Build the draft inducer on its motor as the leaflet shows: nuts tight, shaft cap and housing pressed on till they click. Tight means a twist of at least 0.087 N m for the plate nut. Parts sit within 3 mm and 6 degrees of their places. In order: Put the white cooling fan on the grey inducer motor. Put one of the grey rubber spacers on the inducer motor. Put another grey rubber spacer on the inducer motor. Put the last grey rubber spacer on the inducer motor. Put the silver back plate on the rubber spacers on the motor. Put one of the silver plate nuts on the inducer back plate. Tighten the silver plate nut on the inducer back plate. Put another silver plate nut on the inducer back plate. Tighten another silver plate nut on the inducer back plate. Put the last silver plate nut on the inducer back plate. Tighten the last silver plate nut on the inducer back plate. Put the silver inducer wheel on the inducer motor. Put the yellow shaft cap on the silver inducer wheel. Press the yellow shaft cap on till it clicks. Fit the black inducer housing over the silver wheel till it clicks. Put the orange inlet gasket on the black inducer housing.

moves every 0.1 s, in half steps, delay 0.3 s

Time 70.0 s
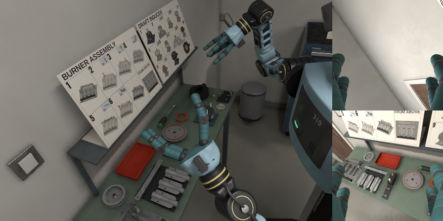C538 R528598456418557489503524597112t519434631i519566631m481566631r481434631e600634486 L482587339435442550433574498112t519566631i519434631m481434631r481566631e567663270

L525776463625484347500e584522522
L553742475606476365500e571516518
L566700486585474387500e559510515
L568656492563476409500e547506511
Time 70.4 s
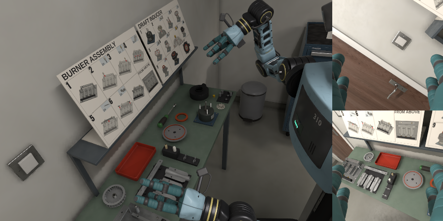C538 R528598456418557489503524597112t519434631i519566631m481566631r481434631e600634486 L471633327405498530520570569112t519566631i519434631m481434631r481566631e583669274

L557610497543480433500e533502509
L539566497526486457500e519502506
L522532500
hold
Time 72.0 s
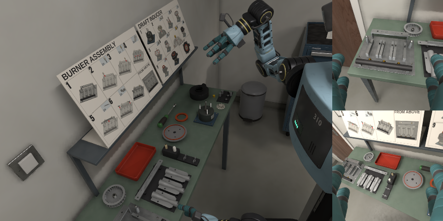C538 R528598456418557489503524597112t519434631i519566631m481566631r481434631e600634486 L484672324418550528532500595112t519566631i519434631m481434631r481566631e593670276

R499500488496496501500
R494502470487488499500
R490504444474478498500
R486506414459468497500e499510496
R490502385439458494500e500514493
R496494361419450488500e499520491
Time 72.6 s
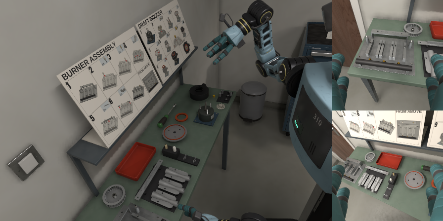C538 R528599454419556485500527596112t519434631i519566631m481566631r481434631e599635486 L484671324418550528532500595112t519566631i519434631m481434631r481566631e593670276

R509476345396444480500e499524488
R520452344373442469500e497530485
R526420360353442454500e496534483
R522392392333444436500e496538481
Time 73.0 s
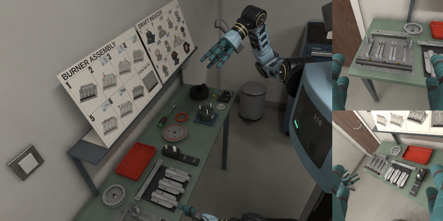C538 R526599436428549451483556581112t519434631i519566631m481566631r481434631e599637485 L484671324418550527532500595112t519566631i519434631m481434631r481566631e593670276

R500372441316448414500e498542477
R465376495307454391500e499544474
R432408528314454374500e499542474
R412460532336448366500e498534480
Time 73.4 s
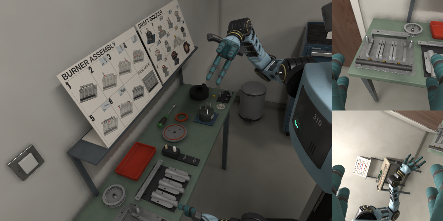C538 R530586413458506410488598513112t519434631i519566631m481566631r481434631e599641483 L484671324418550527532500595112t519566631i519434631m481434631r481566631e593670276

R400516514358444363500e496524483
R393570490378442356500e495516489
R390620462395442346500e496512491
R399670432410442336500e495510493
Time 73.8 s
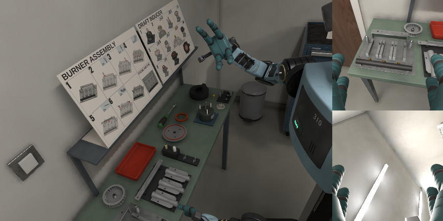C538 R521571415463445425553554435112t519434631i519566631m481566631r481434631e598646480 L484671324418550527532500595112t519566631i519434631m481434631r481566631e593670276

R416720412416438317500
R430750424410444302500e509522484
R446748462405460301500e516532474
R463726499401482310500e521538468
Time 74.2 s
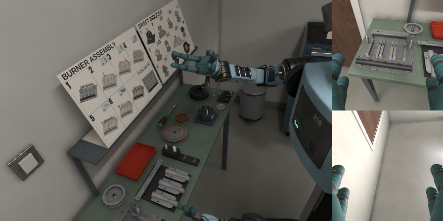C538 R503588411438447443578459453112t519434631i519566631m481566631r481434631e597648479 L484671324418550527532500595112t519566631i519434631m481434631r481566631e593670276

R482704520405500325500e522538465
R503684525410514341500e522538465
R519666521418522355500e519536465
R533648516427526368500e518532466
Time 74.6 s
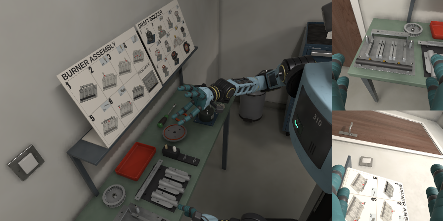C538 R493627405419495442501400506112t519434631i519566631m481566631r481434631e600653474 L484671324418550528532500595112t519566631i519434631m481434631r481566631e593670276

R542628512436528381500e515526470
R547608508447528396500e515522472
R548588506457526411500e511518478
R543568502467522428500e509514481
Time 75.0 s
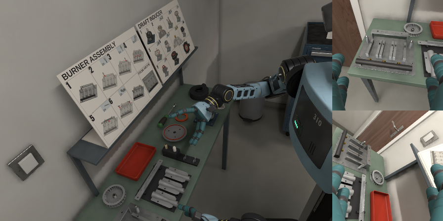C538 R496654408425533443437439548112t519434631i519566631m481566631r481434631e604659469 L484671324418550528532500595112t519566631i519434631m481434631r481566631e593670276

R534550500475518444500e505510487
R524532500485512461500e501506492
hold
hold
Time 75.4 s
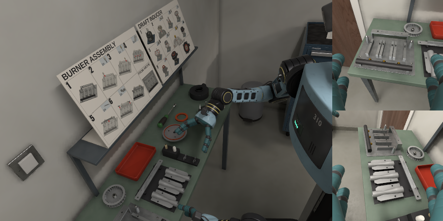C538 R503668409438553442427487567112t519434631i519566631m481566631r481434631e606661466 L484671324418550528532500595112t519566631i519434631m481434631r481566631e593670276

hold
R503500500500500500500
hold
hold
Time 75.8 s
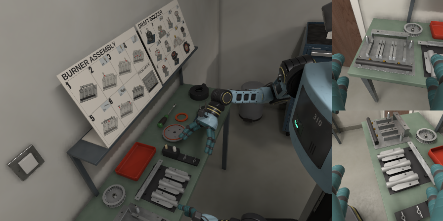C538 R505672409442558442429500570112t519434631i519566631m481566631r481434631e606662465 L484671324418550528532500595112t519566631i519434631m481434631r481566631e593670276

R502498499
B501496498
B503488493
B506478486
L501498509500500500500 B508468479
B511458473
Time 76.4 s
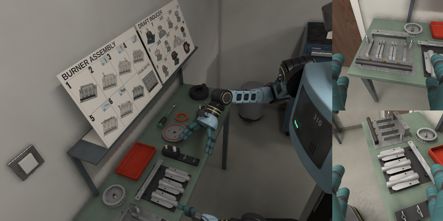C538 R505672410442558442429500571112t519434631i519566631m481566631r481434631e607662467 L484672325418550528532500595112t519566631i519434631m481434631r481566631e592670278

L502498506 B512449469
B514443465
B515438461
B516434458
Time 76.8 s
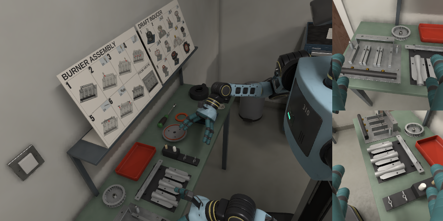C538 R506672431439558446434500575112t519434631i519566631m481566631r481434631e611662483 L479671348420550533538500592112t519566631i519434631m481434631r481566631e583670296

B515432457
B515431457
B516432458
B516435460
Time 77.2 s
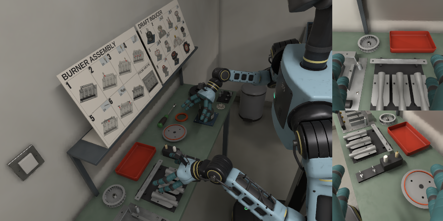C538 R510672469433558453443500582112t519434631i519566631m481566631r481434631e622662509 L475672389424550542548500588112t519566631i519434631m481434631r481566631e572670326

B514441463
B512447466
B511454471
B510463477
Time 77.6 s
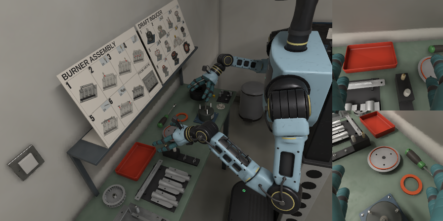C538 R520672508428557461453500588112t519434631i519566631m481566631r481434631e635662534 L475671433430550550558500581112t519566631i519434631m481434631r481566631e565670358

B507473483
B504483489
hold
hold
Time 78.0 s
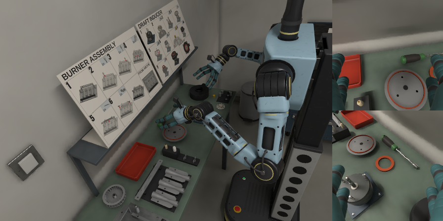C538 R529672533425557467460500591112t519434631i519566631m481566631r481434631e644662548 L479671461434550556564500577112t519566631i519434631m481434631r481566631e562670377

hold
hold
hold
hold
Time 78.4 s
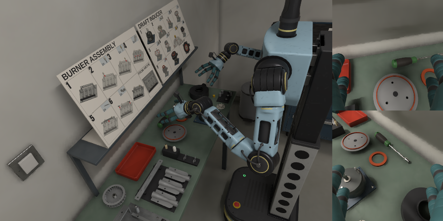C538 R531672536425557468461500592112t519434631i519566631m481566631r481434631e645662549 L479671465434550557565500576112t519566631i519434631m481434631r481566631e562670379

hold
hold
hold
hold
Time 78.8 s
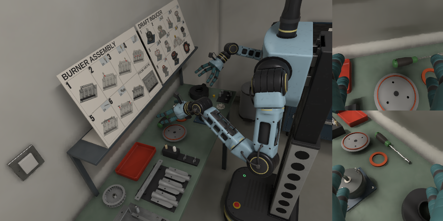C538 R531672536425557468461500592112t519434631i519566631m481566631r481434631e645662549 L479671465435550557565500576112t519566631i519434631m481434631r481566631e562670379

hold
R508516494504498492500t500507500i500493500m500493500r500507500 L503508498491510509500
R518536487507498483500t500512500i500488500m500488500r500512500 L504520495480520517500
R530562479512496472500t500512500i500488500m500488500r500512500 L509534491465534530500
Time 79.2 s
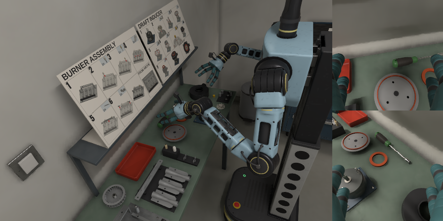C538 R531672536425557468461500592112t519434631i519566631m481566631r481434631e645662549 L479671465435550557565500576112t519566631i519434631m481434631r481566631e562670379

R538580474516496464500t500511500i500489500m500489500r500511500 L514546488454544539500
R545592471520496459500t500511500i500489500m500489500r500511500 L523552484444552549500
R550594470521496456500t500511500i500489500m500489500r500511500 L532556483437554554500
R551588469519498460500t500509500i500489500m500489500r500511500 L541556479434556556500e472438432
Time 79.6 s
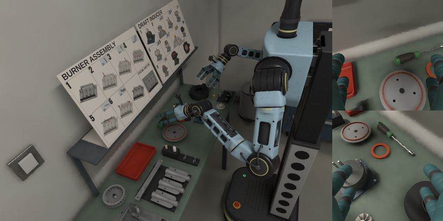C538 R534680534433567470459500591090t519447631i519554631m481554631r481446631e646661550 L480676464436550558574519564112t519566631i519434631m481434631r481566631e560666372

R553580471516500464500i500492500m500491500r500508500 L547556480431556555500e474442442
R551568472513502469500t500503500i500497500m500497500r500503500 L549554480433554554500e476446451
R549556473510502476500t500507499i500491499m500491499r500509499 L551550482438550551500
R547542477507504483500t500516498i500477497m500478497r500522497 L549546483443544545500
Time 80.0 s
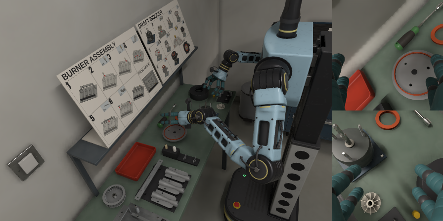C538 R542694529449583477458500591067t519459631i519542631m481542631r481458632e645661550 L485685461438552559576559527112t519566631i519434631m481434631r481566631e556657362

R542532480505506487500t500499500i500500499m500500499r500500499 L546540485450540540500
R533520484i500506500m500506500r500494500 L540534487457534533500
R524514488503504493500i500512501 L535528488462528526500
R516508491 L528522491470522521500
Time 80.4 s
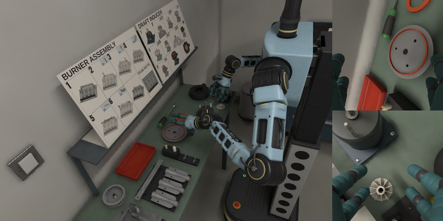C538 R549703525459589482460500592043t519469630i519528630m481528630r481471630e647661548 L493692459439555557559580487112t519566631i519434631m481434631r481566631e554651357

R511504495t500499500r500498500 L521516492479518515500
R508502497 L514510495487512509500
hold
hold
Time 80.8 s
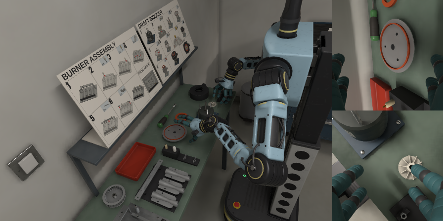C538 R552704524461590484461500592064t519460631i519540631m481540631r481460631e649661547 L497696457439557556545582465112t519566631i519434631m481434631r481566631e553649355

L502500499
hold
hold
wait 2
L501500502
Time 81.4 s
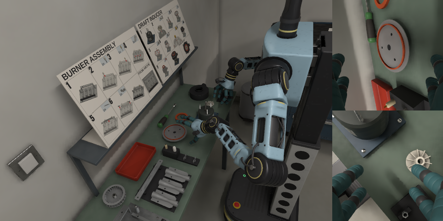C538 R553705524461591484461500592064t519460631i519540631m481540631r481460631e649661547 L498697457440557556542582461112t519566631i519434631m481434631r481566631e553648355

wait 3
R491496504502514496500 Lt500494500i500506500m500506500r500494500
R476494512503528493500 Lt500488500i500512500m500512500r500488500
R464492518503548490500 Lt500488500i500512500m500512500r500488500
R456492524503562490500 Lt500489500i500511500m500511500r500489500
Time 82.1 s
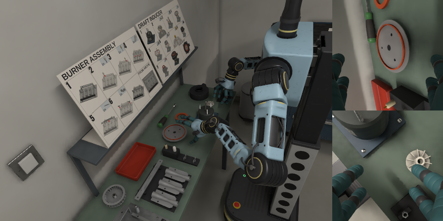C538 R553705524461591484462500593064t519460631i519540631m481540631r481460631e649661547 L498697457440557556542582461112t519565631i519435631m481435631r481565631e553649355

R455494527503574493500 Lt500489500i500511500m500511500r500489500
R460494526500582497500 Lt500489500i500511500m500511500r500489500
R466496524501584502500 Lt500489500i500511500m500511500r500489500
R473496521501584504500 Lt500489500i500511500m500511500r500489500
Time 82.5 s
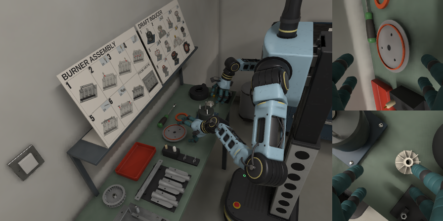C538 R546704528463593496491500600064t519460631i519540631m481540631r481460631e641668541 L498697457440557556542582461085t519550631i519449631m481449631r481551631e553649355

R478498520503578505500e465524444 Lt500489500i500511500m500511500r500489500
R483500517503572505500e468518451 Lt500489500i500511500m500511500r500489500
R486502515503564505500 Lt500488500i500512500m500512500r500488500
R489502512505556507500 Lt500488500i500512500m500512500r500488500
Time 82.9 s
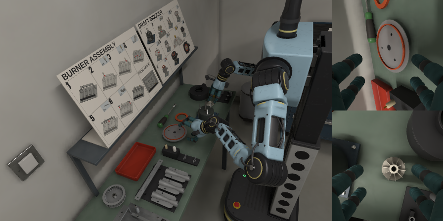C538 R541703532464593513535500594064t519460631i519540631m481540631r481460631e634673531 L498697457440557556542582461059t519536631i519461631m481461631r481539632e553649355

R492502510503546505500 Lt500488500i500512500m500512500r500487500
R494502509505538504500 Lt500494500i500511500m500511500r500492500
R496502505502528503500 Lt500496499i500506499m500506499r500494499
R498502504502520503500 Lt500497499i500504499m500504499r500496499
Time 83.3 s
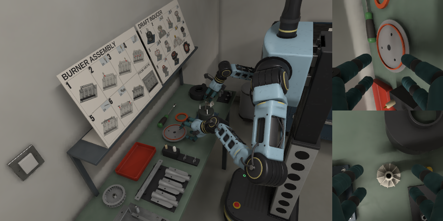C538 R539704534468591525563500578064t519460631i519540631m481540631r481460631e630675524 L498697457440557556542582461032t519522631i519474632m481474632r481526632e553649355

R501502502501512502500 Lt500492498i500509497m500509497r500489497
R501502502500508500500 L503498500t500498500i500504499m500504499r500496499
Lt500495498i500510497m500510497r500491497
Lt500504501i500497501m500497501r500503501
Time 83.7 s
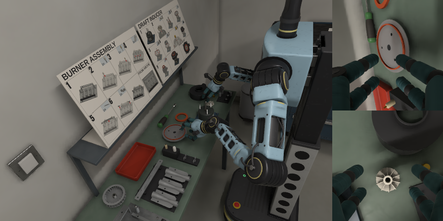C538 R538704535471591530573500569064t519460631i519540631m481540631r481460631e628676521 L498697457440557556542582461019t519517630i519482631m481482631r481518631e553649355

hold
hold
R496516508501500502500
R489532512
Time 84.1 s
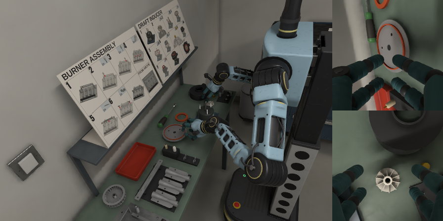C538 R538704535472591531574500567064t519460631i519540631m481540631r481460631e627676521 L498697457440557556542582461015t519516630i519485630m481485630r481515630e553649355

R489546515
R491548511
R496544508e503500508
R501536504
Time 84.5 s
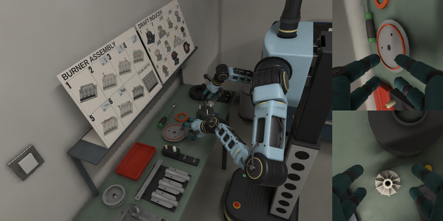C538 R537708537471591531574500567064t519460631i519540631m481540631r481460631e627676521 L498697457440557556542582461020t519518631i519482631m481482631r481518631e553649355

R501522502
hold
hold
hold
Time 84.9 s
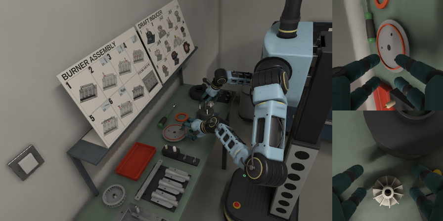C538 R536714538471591531574500567064t519460631i519540631m481540631r481460631e627676522 L498697457440557556542582461020t519518631i519482631m481482631r481518631e553649355

R503500500t500506500i500494500m500495500r500505500
Rt500510500i500490500
Rt500505500i500495500m500495500r500505500
Rt500505500i500495500m500495500r500505500
Rt500503500i500497500m500495500r500505500
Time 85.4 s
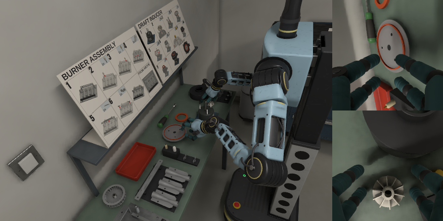C538 R536715538471591531574500567056t519464631i519536631m481538631r481463631e628676522 L498697457440557556542582461020t519518631i519482631m481482631r481518631e553649355

Rm500495500r500505500
Rm500495500r500504500
Rt500504499i500494499m500495500r500505500
Rt500500499i500499500m500497500r500502500
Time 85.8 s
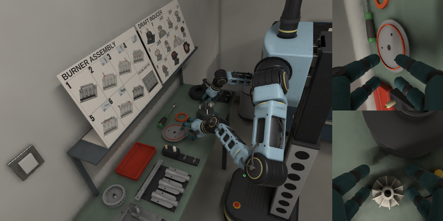C538 R536715538471591531574500567045t519470631i519531631m481533631r481467631e628676522 L498697457440557556542582461020t519518631i519482631m481482631r481518631e553649355

Rt500499500m500497500r500502500
Rr500502500
Ri500501500m500497500r500503500
R500498500
R500480500m500496500
R500458497500498500500
R498430487500484500500m500496500r500503500
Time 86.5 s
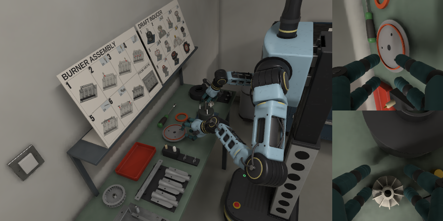C538 R536715538471591531574500567044t519469631i519530631m481532631r481469631e628676522 L498697457440557556542582461020t519518631i519482631m481482631r481518631e553649355

R492414471500466500500r500504500
R486408456500446500500e481496533
R482408442500430500500
R480412433500420500500m500496499r500505499
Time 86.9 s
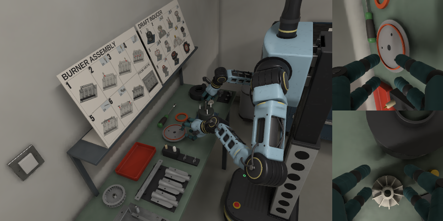C538 R536708537470591530571500570044t519469631i519530631m481531631r481468631e626676522 L498697457440557556542582461020t519518631i519482631m481482631r481518631e553649355

R480418429500416500500
R478424427500416500500m500495499
R480430426500416500500
R480440426500418500500r500505499
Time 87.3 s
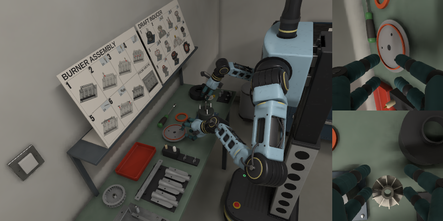C538 R532694528461590518542500591044t519469631i519530631m481531631r481469631e622675528 L498697457440557556542582461020t519518631i519482631m481482631r481518631e553649355

R482450429500422500500e446488523
R485462433499430498500e451488520
R486474439497436500500m500494499
R488486445497444500500
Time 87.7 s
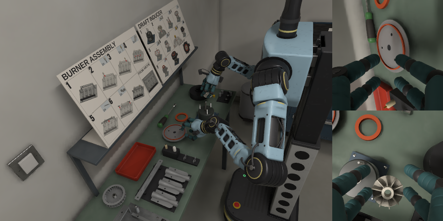C538 R529684516458591501499499600044t519469631i519530631m481531631r481469631e614674532 L498697457440557556542582461020t519518631i519482631m481482631r481518631e553649355

R490494451498450501500
R492502457498458501500
R494506463498464501500r500506499
R494510475499474498500m500494499
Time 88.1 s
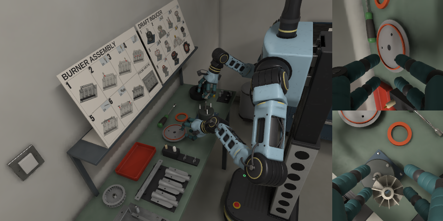C538 R526680506460591486466499594044t519469631i519530631m481531631r481469631e608672534 L498697457440557556542582461020t519518631i519482631m481482631r481518631e553649355

R499510484500484500500
R500510493
R502508496498496501500
R503506500m500493499
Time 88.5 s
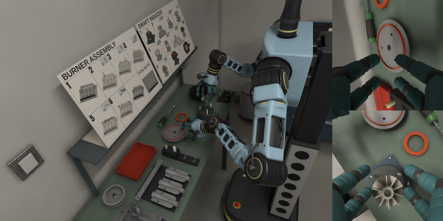C538 R525681500464591479449499586044t519469631i519530631m481531631r481469631e606672534 L498697457440557556542582461020t519518631i519482631m481482631r481518631e553649355

hold
Rr500507499
hold
hold
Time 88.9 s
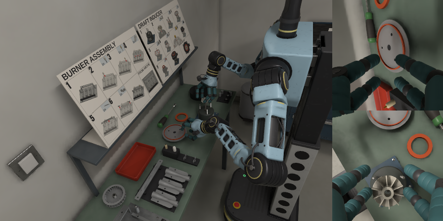C538 R525682499464591478446500584044t519469631i519530631m481531631r481469631e606672534 L498697457440557556542582461020t519518631i519482631m481482631r481518631e553649355

R503504500
R502510503
R502516503
R502520503m500493499
R504528502
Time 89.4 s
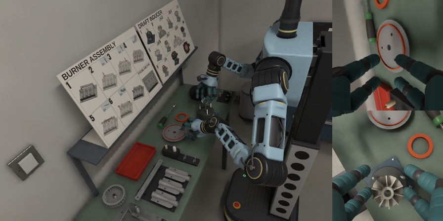C538 R525683499464591477446500584044t519469631i519530631m481531631r481469631e607672534 L498697457440557556542582461020t519518631i519482631m481482631r481518631e553649355

R504534502r500508499
R503538500
R503536500
R503536500m500492499r500508498
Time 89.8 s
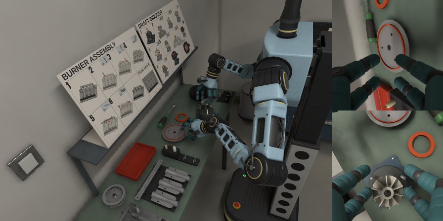C538 R525687500464591477446500584044t519469631i519530631m481530631r481469631e609672534 L498697457440557556542582461020t519518631i519482631m481482631r481518631e553649355

R503538500
R503540500
R503536500
R503528500
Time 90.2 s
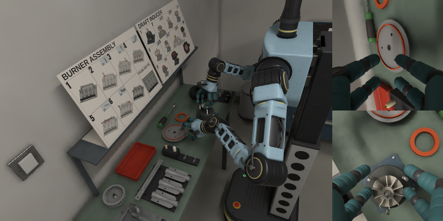C538 R525693500464591477446500584044t519469631i519530631m481531631r481470631e612673534 L498697457440557556542582461020t519518631i519482631m481482631r481518631e553649355

R503518500
R503510500r500508499
hold
Rm500491498
